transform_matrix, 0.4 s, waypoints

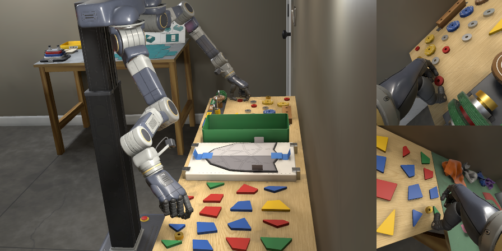R 299 -718 73, 0 0 -100, 81 -58 0, 24, tips 16 20 106, 17 74 108, 6 44 74, -10 40 66, -22 39 60. L 436 432 -3, -2 -9 -100, -96 27 0, 19, tips 17 -23 106, 17 -71 108, 7 -44 74, -10 -40 66, -22 -39 60. Base. Camera 537 -1763 775, -16 91 -38, 99 14 -8
right matrix: 0.582 0.813 0.000 0.299 0.813 -0.582 0.002 -0.718 0.002 -0.001 -1.000 0.073; gripper: 0.024; thumb: 0.016 0.020 0.106; index: 0.017 0.074 0.108; middle: 0.006 0.044 0.074; ring: -0.010 0.040 0.066; little: -0.022 0.039 0.060
left matrix: -0.271 -0.962 -0.021 0.436 -0.958 0.272 -0.087 0.432 0.089 -0.003 -0.996 -0.003; gripper: 0.019; thumb: 0.017 -0.023 0.106; index: 0.017 -0.071 0.108; middle: 0.007 -0.044 0.074; ring: -0.010 -0.040 0.066; little: -0.022 -0.039 0.060
base: 0.000 0.000 0.000

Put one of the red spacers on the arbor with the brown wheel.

right matrix: 0.582 0.813 0.000 0.299 0.813 -0.582 0.003 -0.718 0.003 -0.001 -1.000 0.073; thumb: 0.016 0.019 0.107; little: -0.021 0.039 0.060
left matrix: -0.271 -0.962 -0.021 0.436 -0.958 0.272 -0.087 0.432 0.090 -0.003 -0.996 -0.003; gripper: 0.012; thumb: 0.018 -0.027 0.106; index: 0.018 -0.063 0.108; ring: -0.010 -0.040 0.065; little: -0.021 -0.039 0.060
